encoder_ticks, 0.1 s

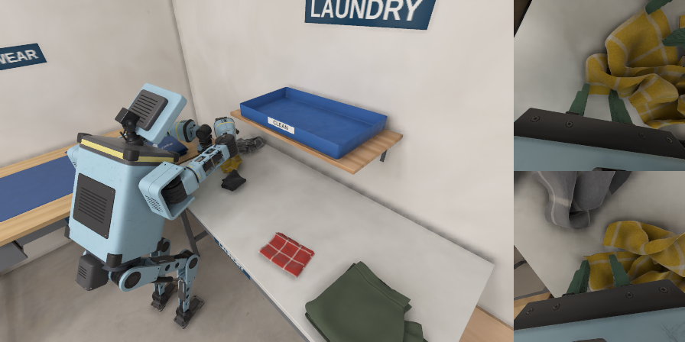R joints 127 10 -99 58 -82 85 71, 644 -77 24, 1 1 -100, -41 -91 -1, 36. L joints 122 4 -90 80 88 -90 87, 520 -45 21, 2 0 -100, 19 -98 0, 36. Torso joints 320. Base. Camera -397 -951 860, 68 43 -59, 50 -87 -6
3496,2163,917,2702,1119,3009,2853,36,3436,2094,1029,2959,3050,1022,3037,36,320,0,0,2048

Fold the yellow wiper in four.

3491,2152,916,2688,1118,3007,2854,36,3432,2095,1027,2964,3046,1024,3069,36,320,0,0,2048
